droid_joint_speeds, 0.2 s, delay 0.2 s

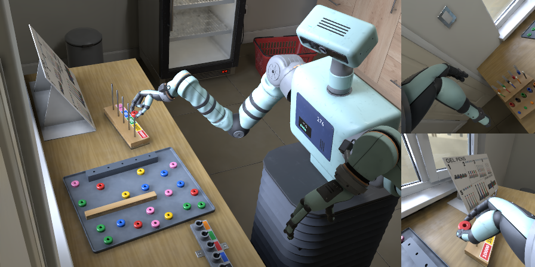R joints 22 19 24 123 33 -104 106, 523 -420 170, 68 22 -70, 31 -95 0, 10, tips 13 24 104, 13 56 105, 6 38 53. L joints 5 104 45 111 134 -108 66, 404 390 426, 0 0 -100, -100 0 0, 81, tips 13 10 103, 18 -89 104, 3 -90 105. Torso joints 207. Base. Camera 889 870 1137, -34 -71 -62, -92 39 6

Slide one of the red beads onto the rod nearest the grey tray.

[-0.02, 0.03, 0.09, -0.06, 0.02, 0.04, -0.03, 1.00, 0.000, -0.010, 0.000, 0.001, 0.005, 0.000, 0.000, 0.000, 0.005, 0.00, 0.00, 0.00, 0.00, 0.00, 0.00, 0.00, 0.00, 0.000, 0.000, 0.000, 0.000, 0.000, 0.000, 0.000, 0.000, 0.000, 0.000, 0.000, 0.000, 0.00]
